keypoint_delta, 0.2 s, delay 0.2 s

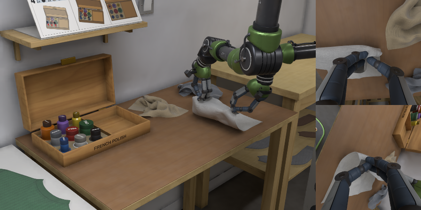R 298 604 1405, -66 74 11, -73 -67 10, 0, tips 0 -1 140, 12 2 143, -12 7 145. L 180 614 1550, 0 100 0, -53 0 85, 0, tips 0 5 141, 12 -9 144, -12 -13 146. Base. Camera 1527, 0 39 92, 100 -1 0

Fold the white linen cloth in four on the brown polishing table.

R500501499500500495500500495t500517489i500486492m500480489 L499500501499500502499501502t500482489i500518491m500523490 B500500500
